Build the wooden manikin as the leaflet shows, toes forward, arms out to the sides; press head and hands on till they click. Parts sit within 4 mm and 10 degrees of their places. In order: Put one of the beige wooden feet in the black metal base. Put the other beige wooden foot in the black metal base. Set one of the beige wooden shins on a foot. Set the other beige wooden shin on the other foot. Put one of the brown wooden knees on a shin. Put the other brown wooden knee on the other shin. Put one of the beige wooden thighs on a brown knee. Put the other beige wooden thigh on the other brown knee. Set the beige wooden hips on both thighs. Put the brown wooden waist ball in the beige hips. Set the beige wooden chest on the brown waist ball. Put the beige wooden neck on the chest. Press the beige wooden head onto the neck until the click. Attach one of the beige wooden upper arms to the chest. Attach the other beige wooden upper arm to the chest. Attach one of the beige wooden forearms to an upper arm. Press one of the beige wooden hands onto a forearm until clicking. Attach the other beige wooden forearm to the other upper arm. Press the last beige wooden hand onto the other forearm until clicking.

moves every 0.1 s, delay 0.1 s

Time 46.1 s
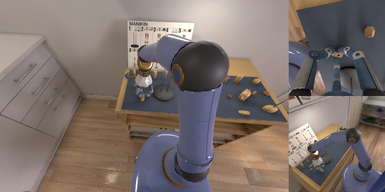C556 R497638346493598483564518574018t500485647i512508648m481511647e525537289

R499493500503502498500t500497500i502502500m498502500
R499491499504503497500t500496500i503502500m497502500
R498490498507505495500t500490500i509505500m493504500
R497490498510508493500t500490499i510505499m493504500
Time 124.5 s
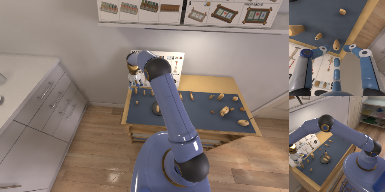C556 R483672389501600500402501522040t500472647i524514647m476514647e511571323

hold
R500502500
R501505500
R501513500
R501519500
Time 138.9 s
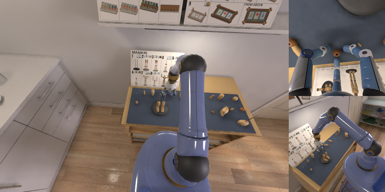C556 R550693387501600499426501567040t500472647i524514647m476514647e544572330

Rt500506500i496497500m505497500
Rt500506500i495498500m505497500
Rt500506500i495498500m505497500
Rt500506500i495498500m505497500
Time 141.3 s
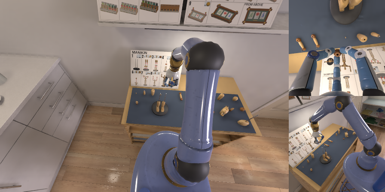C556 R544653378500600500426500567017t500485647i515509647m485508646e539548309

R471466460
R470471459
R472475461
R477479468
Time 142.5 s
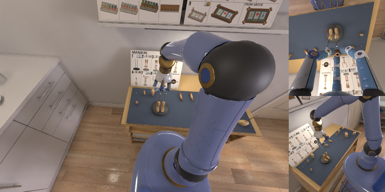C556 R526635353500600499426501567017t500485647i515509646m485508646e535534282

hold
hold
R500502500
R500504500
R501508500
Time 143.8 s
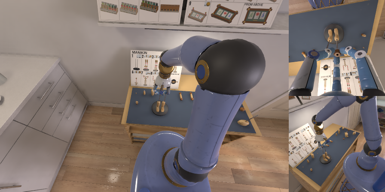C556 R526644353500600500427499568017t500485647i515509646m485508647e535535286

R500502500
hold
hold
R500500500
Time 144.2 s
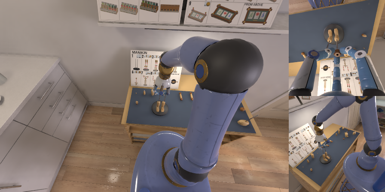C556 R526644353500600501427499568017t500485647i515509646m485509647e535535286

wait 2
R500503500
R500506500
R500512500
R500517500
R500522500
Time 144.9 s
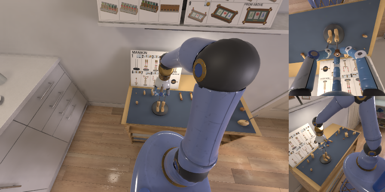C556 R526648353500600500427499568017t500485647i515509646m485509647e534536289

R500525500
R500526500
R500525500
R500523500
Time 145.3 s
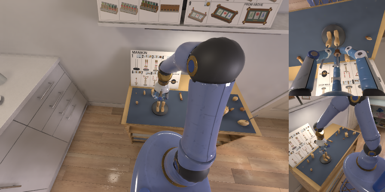C556 R526659353500600500427500568017t500485647i515509646m485509647e533539296

R500521500
R500516500
R500510500
R500505500
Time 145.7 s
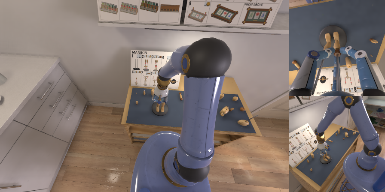C556 R526667353500600500427500568017t500485647i515509646m485509647e533542301

R500503500
hold
hold
Rt500504498i495497497m506498497
Rt500501499i498499499m502499499
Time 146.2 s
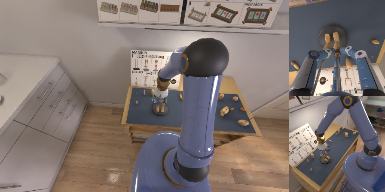C556 R526668353500600501427499568017t500485647i515509646m485509647e533542301

Rt500499500i501500500m499500500
Rt500498500i501501500m499501500
Rt500498500i501501500m498501500
Rt500497500i502501500m498501500
Rt500493500i505503500m495503500
Rt500491500i506504500m494503500
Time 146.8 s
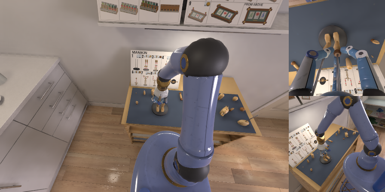C556 R526668353500600501427499568023t500482647i517510646m483510647e533542301

Rt500493500i504502500
hold
R500499500i501500500m499501500
R500496500
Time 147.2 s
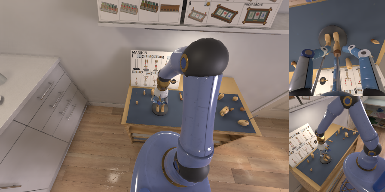C556 R526668353500600501427499568036t500474647i522513646m477513647e533542301

R500492500
R500483500
R500472500
R500460500
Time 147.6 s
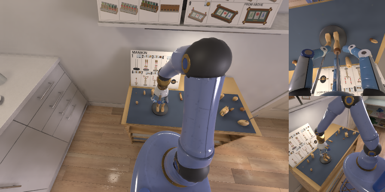C556 R526663353500600501427499568036t500474647i522513646m477513647e534539296

R501453500
R505452499
R511456499499501500500
R521468498499503500500
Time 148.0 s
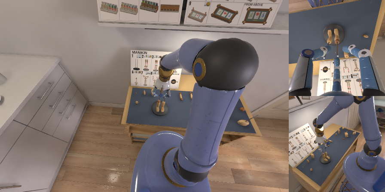C556 R527643353499600501427499568036t500474647i522513646m477513647e536534284

R531483498499505500500
R541501497499506500500
R549515496499507500500
R554524496500508500500
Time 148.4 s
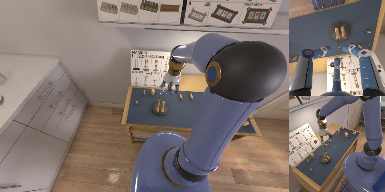C556 R542639352499600500432499573036t500474647i522513646m477513647e540534283

R557529495500508499500
R558531494500508499500e512509522
R558531495500509499500
R559530496500509499500
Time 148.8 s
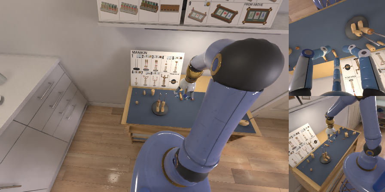C556 R566651349499600500442499581036t500474647i522513646m477513647e546537292

R559531495500509499500
R559531495500508499500
R559531495500508499500
R559531495500509499500
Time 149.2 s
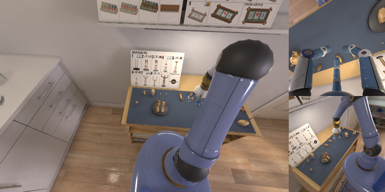C556 R594666347499600499454501589036t500474647i522513646m477513647e559546303

R558531495500509499500
R555529496500508499500
R550527497501507499500
R542522497501506499500
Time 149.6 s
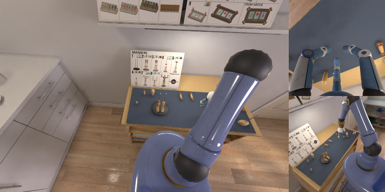C556 R615677345499600498463501593036t500474647i522513646m477513647e574558309

R532517497501505499500
R521511499500503499500
R513507500500502499500
R507503500
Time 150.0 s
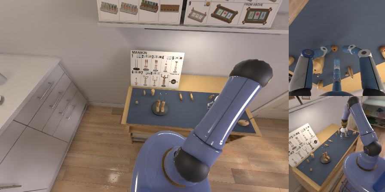C556 R627684344499600498469502595036t500474647i522513646m477513647e581564311

hold
hold
R499500500
hold
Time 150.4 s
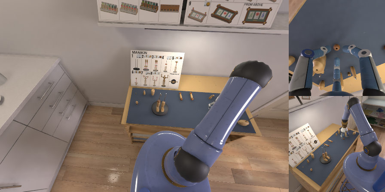C556 R628685344500600499470501595036t500474647i522513646m477513647e581565311

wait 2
R500501500
R500504500
R500510500
R500514499
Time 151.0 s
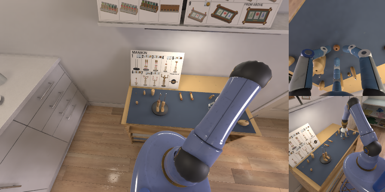C556 R628686344500600499470501595036t500474647i522513646m477513647e582566312

R501516499
R501514500
R500509500
R499504500
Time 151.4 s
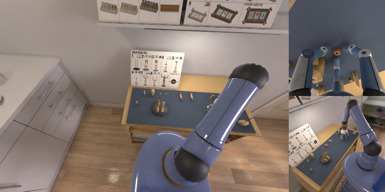C556 R629692343500600498470502595036t500474647i522513646m477513647e584569313

R500501500
R500501500
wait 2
R500500500t500505500i496498500m504498500
R500499500
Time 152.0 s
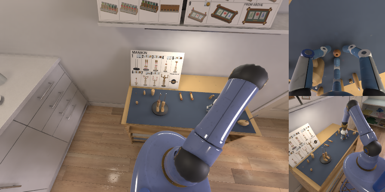C556 R629693344500600499470501595035t500475647i522513646m477513647e584569313

Rt500505500i496498500
Rt500505500i496498500m504497500
Rt500505500i496498500m504498500
Rt500505500i496498500m504498500
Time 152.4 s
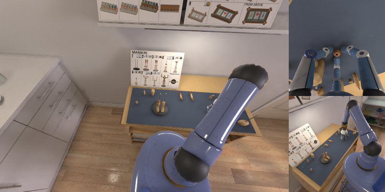C556 R629692344500600498470501595023t500482647i517510647m482510647e584569313

Rt500505500i496497500m504498500
Rt500505500i496497500m504497500
Rt500502499i497498499m503498499
Rt500505497i493496496m507496496
hold
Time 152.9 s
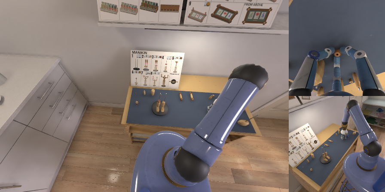C556 R629692344500600498470501595018t500484647i515509647m485509647e584569313

hold
R500498500
R500495500
R499490500
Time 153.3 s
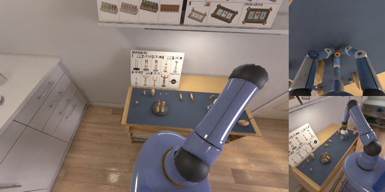C556 R629692344500600499470501595017t500485646i515508646m485509646e584569313

R497486500
R492482500500498500500
R484477501500495500500
R474473503500491500500e478477493
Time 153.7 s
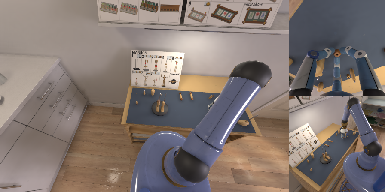C556 R625684344500600499467501594017t500485646i515508646m485509646e579563310

R465471504500489500500e473474492
R455471504500486500500e469472489
R448471504500483501500
R443470505499482501500
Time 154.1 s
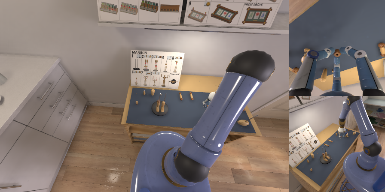C556 R607672346501600500448500586017t500485646i515508646m485509646e567550305

R441470505499481501500
R441470506499481501500
R441470505499481501500
R440470505500481501500
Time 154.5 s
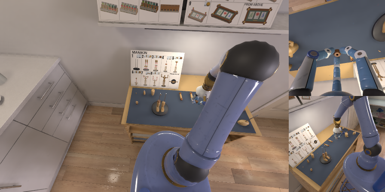C556 R582659348500600500426501568017t500485646i515508646m485509646e553540296

R440471506500481501500
R441470506499481500500
R441470506499482501500
R444472505500483501500
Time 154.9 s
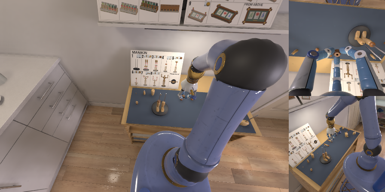C556 R557646351500600500411501545017t500485646i515508646m485509646e544535286

R449475505500483501500
R458479505499486501500
R467483504499490501500
R478489502500493501500
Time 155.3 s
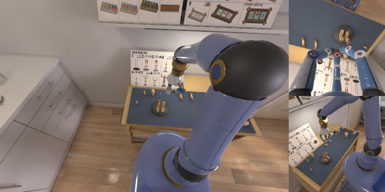C556 R538637352500600499403500526017t500485646i515508646m485509646e540533282

R486493501500495501500
R494497501
Ri493498497m506496497
hold
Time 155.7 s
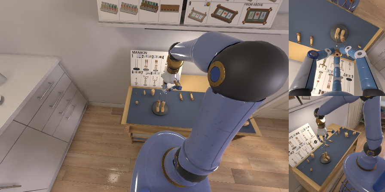C556 R535635353500600499402500522017t500485646i515508646m485509646e539533282

hold
hold
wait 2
R500502500
R501506499501500500500
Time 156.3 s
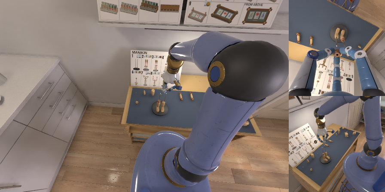C556 R535635353499600499402500522017t500485646i514509646m485508646e539533282

R501510499502500500500
R501513499503500500500
R501513499
R501512499501500500500
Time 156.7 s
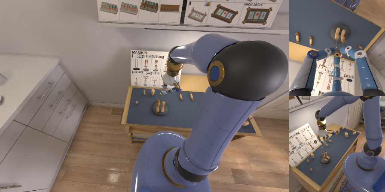C556 R535640353499600502402499522017t500485646i514509646m485508646e539534283

R501509500
R500507500
R500505500
R500503500
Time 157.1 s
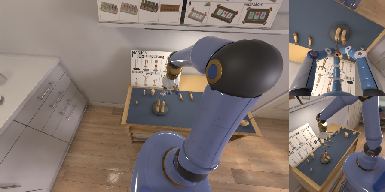C556 R535644352499600503402499522017t500485646i514509646m485508646e539534284

hold
Ri494497497m507498497
R500500500
hold
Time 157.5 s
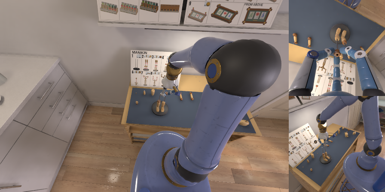C556 R535644352500600503402499522017t500485646i514509646m485509646e539534285

hold
R500503500
R500506500
R500512500
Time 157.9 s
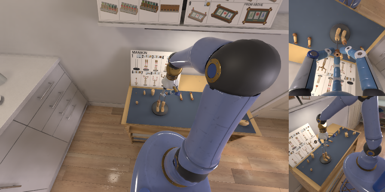C556 R535646352500600503402499522017t500485646i515509646m485509646e539534285

R500517500
R500522500
R500525499
R500526500
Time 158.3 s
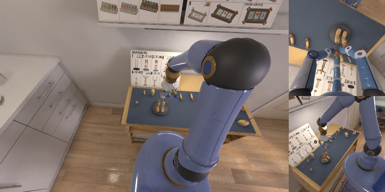C556 R535653352500600502402499522017t500485646i515509646m485509646e539537291

R500525500
R500523500
R500521500
R500516500
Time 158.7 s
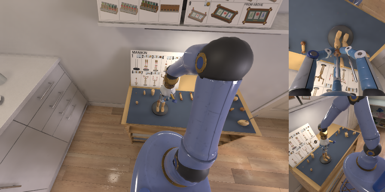C556 R535664352500600502402499522017t500485646i515509646m485509646e539540298

R500510500
R500505499
R500503499i493497497m506496497
R500501500
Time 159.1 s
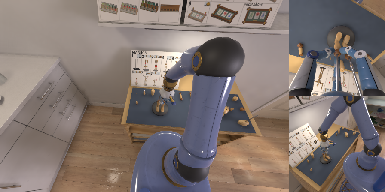C556 R535668352500600503402499522017t500485646i515509646m485509646e539541300

hold
hold
Rt500503499i495498498m505497498
Rt500501499i498499499m502499499
Rt500499500i501500500m499500500
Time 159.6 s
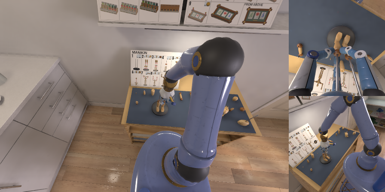C556 R535668352500600503402499522018t500485646i515509646m485509646e539541300

Rt500499500i501501500m499501500
Rt500498500i502501500m498501500
Rt500497500i502502500m498501500
Rt500493500i505503500m495503500
